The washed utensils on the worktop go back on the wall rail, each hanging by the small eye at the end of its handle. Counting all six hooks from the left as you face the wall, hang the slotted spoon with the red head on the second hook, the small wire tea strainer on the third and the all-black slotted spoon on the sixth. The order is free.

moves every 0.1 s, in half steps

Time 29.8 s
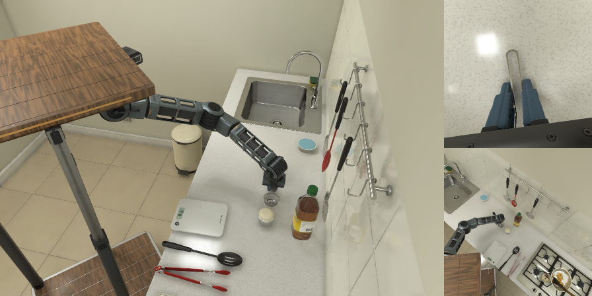C542 R563791505506594534599500483017e491711538

R497462498
R498434493501504498500
R499408487505510496500
R501390478510520493500e515438513
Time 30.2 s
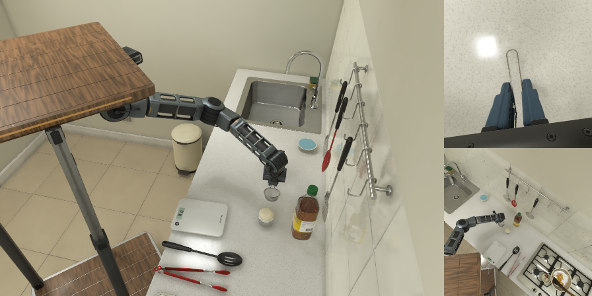C542 R563778504508593535598499479017e492705542

R502380470515530489500
R505378466519540484500
R507382463520546483500
R507382460520546480500e508422506
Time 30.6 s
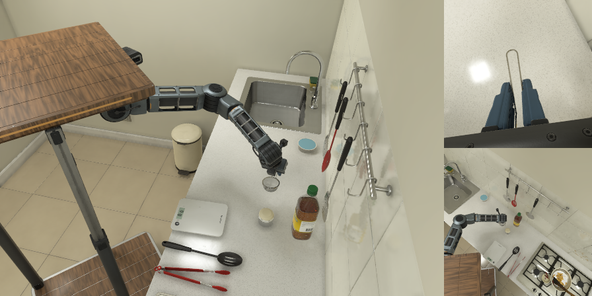C542 R564752497530586542587493452017e495690544

R508382456518546479500e505420504
R508382452517546480500e503426502
R508384449517544480500e499424502
R509384447515544479500
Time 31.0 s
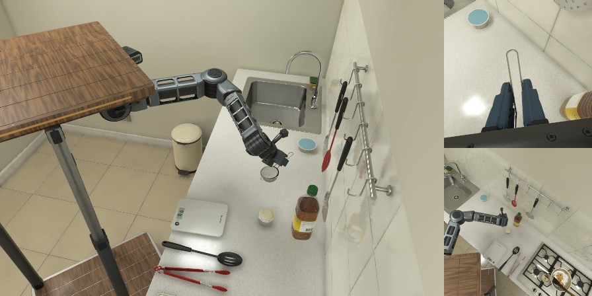C542 R566727486556573538564490424017e495672544

R509382444515544479500
R510380443514542478500
R511382441514540478500e491434496
R512380439513540475500e488434496
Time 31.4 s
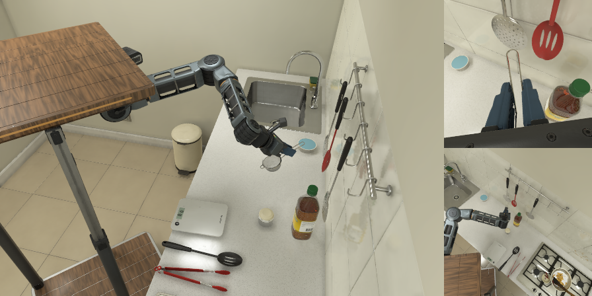C542 R569702474577559524535492407017e494657544

R512382437512540474500e486438495
R512382437510538473500
R513382435509538472500
R516382435507538470500e496494505
